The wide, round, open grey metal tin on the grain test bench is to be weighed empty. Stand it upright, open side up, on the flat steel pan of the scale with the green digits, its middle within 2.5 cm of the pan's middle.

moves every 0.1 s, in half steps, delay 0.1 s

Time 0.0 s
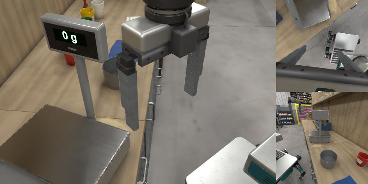C539 R506579336500600500579500561128e591505358

hold
R502504512
R506512532502502500496
R507524560502506502500
R509532584504508504500
R509538604506510504500
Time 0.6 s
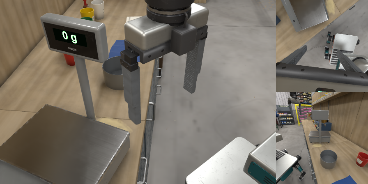C539 R507582343499600501581500559124e593505359

R509542616508512504495
R505546620510514506500
R503546622510514506500
R501546622510516506500
R497546622512516506496
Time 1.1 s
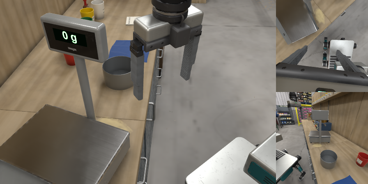C539 R508592369496600507586500551119e597504362

R495548624512518506500
R493548622514518506500
R491548624514518506500
R489548622514518506496
R487548622514520506500
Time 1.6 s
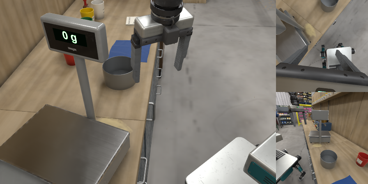C539 R507603397493598517592500539111e593504364

R485548622514520506500
R481548622516520504500
R481548622516518504495
R479548620516518504500
R479550620514518504500e422530519
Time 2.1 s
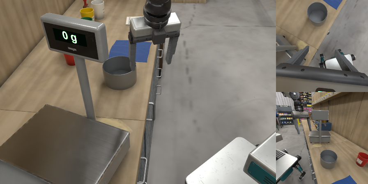C539 R503614424493596528597500524106e580508368

R475550618514518504500
R473552618514518502496
R473552616514516502500
R473554616512514502500
R469556614512512502500
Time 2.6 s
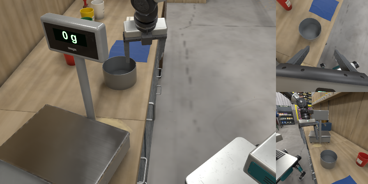C539 R497625451496592538599500511102e562516374

R469558612510512502500
R467560604510510502500
R471560594508508502497
R475554572506504502497
R481548550
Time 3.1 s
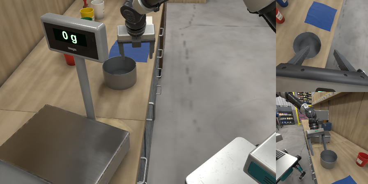C539 R491639474499589545600500502099e546531386

R488534528
R494520512
hold
hold
R500500500
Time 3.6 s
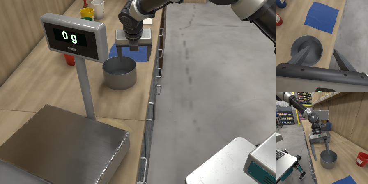C539 R489644479499589545600500502099e542537391

hold
R500510502
R500528504
R500546506500500498500
R502558506
R500560504
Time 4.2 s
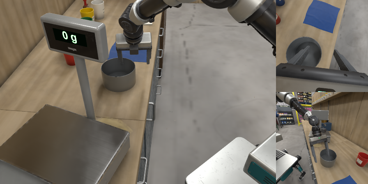C539 R489650480499589546600500502099e540540391

R502556502500500500460
R500546502500500500460
R504526502500502500460
R502512502500502500460
R502506502500500500460
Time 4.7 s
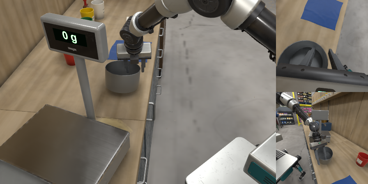C539 R489659480499589546600500502045e537545393

R502504502500500500466
R504504502
hold
hold
R502498502
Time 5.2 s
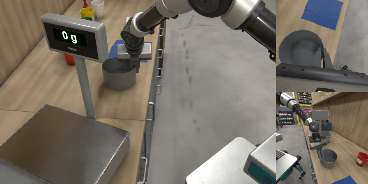C539 R489659480498589546600501503007e537545393

R502476498498502496500
R504446492
R508412480500498500500
R516396464
R520404454500496500500
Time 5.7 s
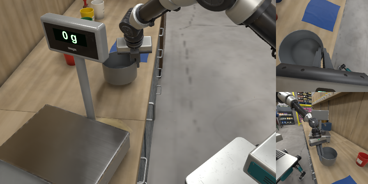C539 R490650478500589546600499503007e539541391

R520426454500496500500
R514460468500496500500
R506482484
hold
hold
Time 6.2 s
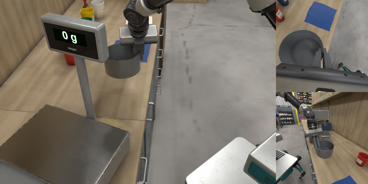C539 R493638471499589546600499506007e547529384

hold
R506486482500498502500
R514472462500496504500
R523456434500494504500
R529452416500492502500
R531456398500490502500
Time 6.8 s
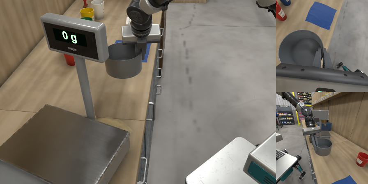C539 R495635467497589546600500507007e551524379

R533460388498488500500
R529466382498488500500
R525470378498486500500
R517476374500486500500
R513480374500486500500
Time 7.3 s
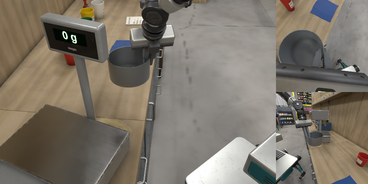C539 R502625441491589545599501517007e567512366

R503486374500486500500
R495488372498486500500
R485490372498486500500
R473492374500486500500
R457496380500486500500
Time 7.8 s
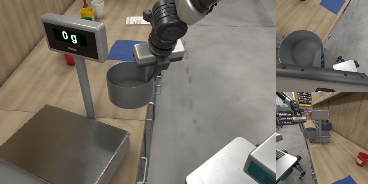C539 R502621412487589544596501528007e580507359

R443498385500486500500
R427500395498486500500
R413502405498486502500
R399506421498488502500
R389510437500490502500
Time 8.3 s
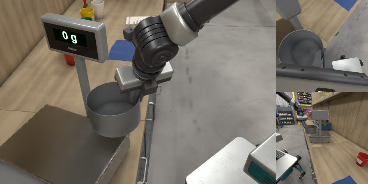C539 R489621387483589542592500538007e575510353

R382514457500490502500
R378518471500490502500
R384524487
R394532497
R420538505
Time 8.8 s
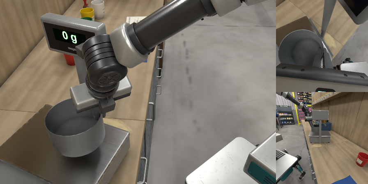C539 R463625377480589541590499544007e556521347

R444540507
R470534506
R486524504
R496512502
R500504502
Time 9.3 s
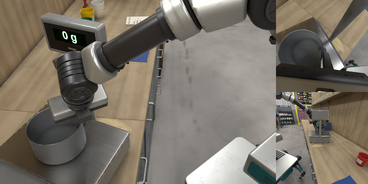C539 R451633378479589541589500545007e544530346

hold
hold
R502502500500500498523
hold
hold
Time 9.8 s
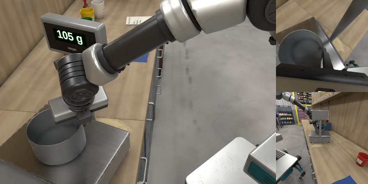C539 R451633378479589541589500545015e544530346

R500500500
R502490496498500500520
R506472486
R512450476500500500510
R518430466
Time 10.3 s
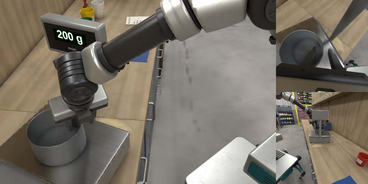C539 R452632377479589541589500545050e545529346

R520416460
R520410458
R520410458
R520412458
R520420462
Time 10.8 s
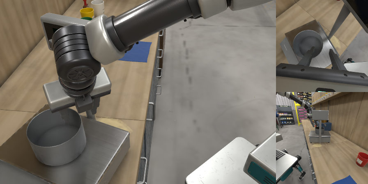C539 R456614369479589541589500545060e554522345

R518434468
R512454478
hold
hold
hold
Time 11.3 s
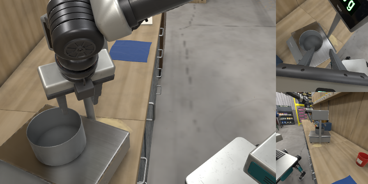C539 R459600362479589541589500545060e559519345

hold
hold
hold
hold
hold
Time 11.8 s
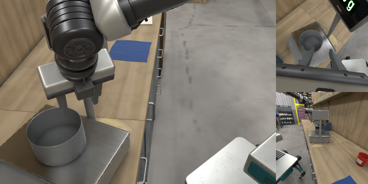C539 R459600363480589541589500545060e559519345

hold
hold
hold
hold
hold
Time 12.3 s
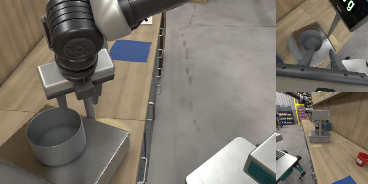C539 R459600363480589541589500545060e559519345

done
